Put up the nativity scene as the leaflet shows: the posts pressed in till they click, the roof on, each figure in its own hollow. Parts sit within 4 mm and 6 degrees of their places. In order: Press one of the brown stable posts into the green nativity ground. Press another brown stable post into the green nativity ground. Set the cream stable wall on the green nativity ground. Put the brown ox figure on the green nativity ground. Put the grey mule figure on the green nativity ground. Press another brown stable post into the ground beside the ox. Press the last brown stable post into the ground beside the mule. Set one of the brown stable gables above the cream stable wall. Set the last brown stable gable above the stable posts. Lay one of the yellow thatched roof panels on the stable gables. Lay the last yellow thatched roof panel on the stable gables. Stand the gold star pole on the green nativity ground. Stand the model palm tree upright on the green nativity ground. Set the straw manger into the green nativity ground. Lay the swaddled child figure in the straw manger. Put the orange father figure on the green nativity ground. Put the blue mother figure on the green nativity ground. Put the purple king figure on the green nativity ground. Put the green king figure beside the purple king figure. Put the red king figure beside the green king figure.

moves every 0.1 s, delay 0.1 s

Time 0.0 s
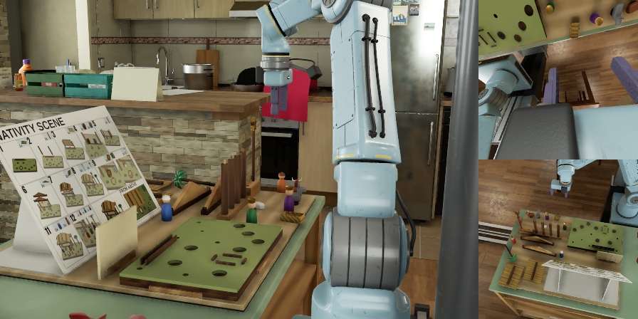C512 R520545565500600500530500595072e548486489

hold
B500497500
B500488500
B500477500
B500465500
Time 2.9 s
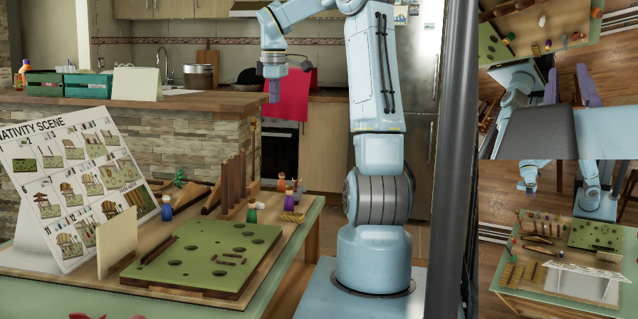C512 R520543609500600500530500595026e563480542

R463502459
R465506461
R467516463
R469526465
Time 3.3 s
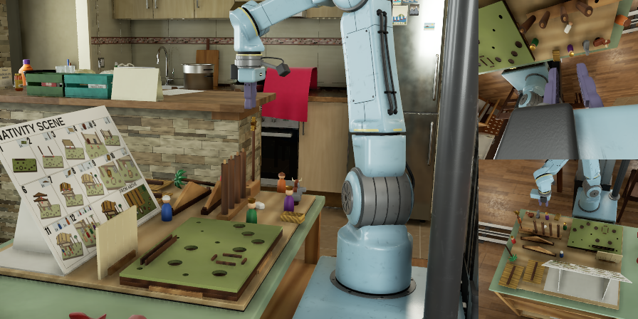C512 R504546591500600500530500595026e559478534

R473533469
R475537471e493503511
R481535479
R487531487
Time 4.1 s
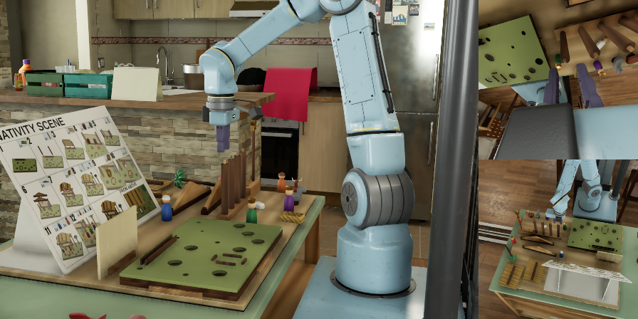C512 R490568575500600500530500595026e553480540

hold
hold
R501507501
R502515501
R502523501
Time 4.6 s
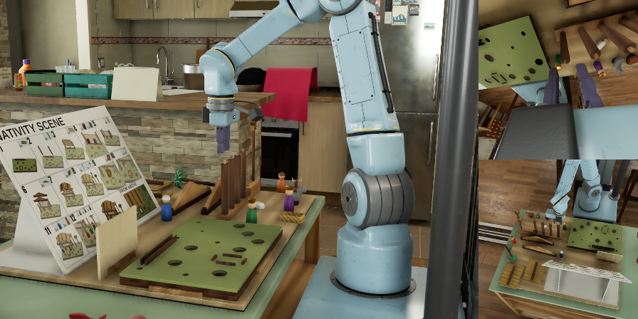C512 R490570575500600500530500595026e553480541

R501528500
R500528500
R500523500
R501514501
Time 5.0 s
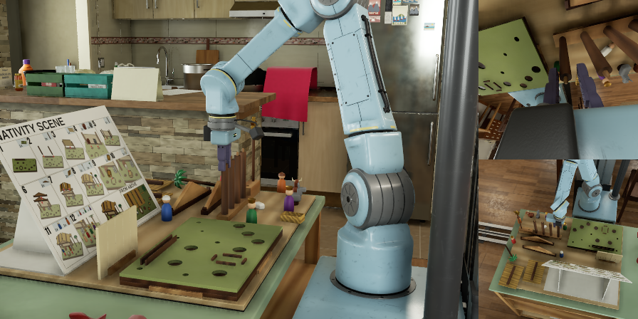C512 R491582576500600500530500596026e550483548

R501507503
hold
R500501500
R500501500500500500474
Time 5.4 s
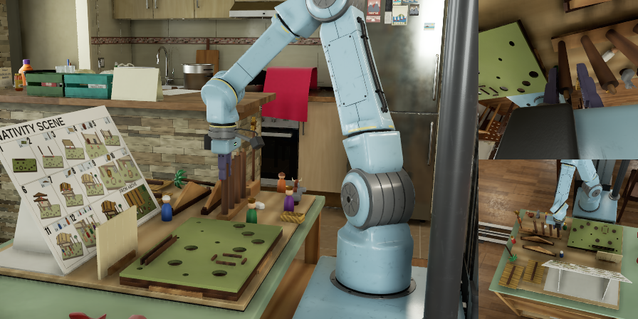C512 R491585576500600500530500595026e549484549

R500500500
hold
hold
hold
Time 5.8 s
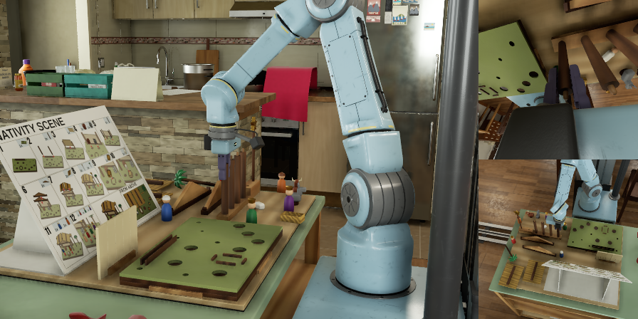C512 R491585576500600500530500596016e549484549

hold
hold
R500495500
R500489499
R498480496
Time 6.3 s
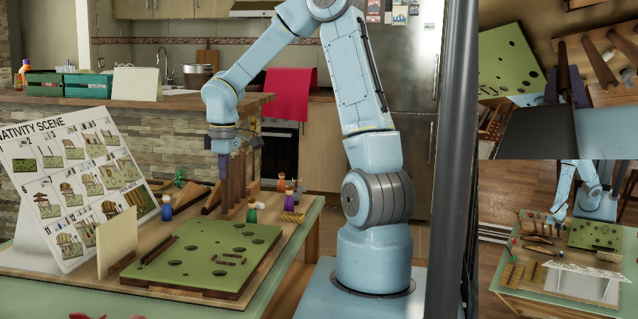C512 R491583576500600500530500595016e550483547

R494474491
R487479479
R479488467
R475496460
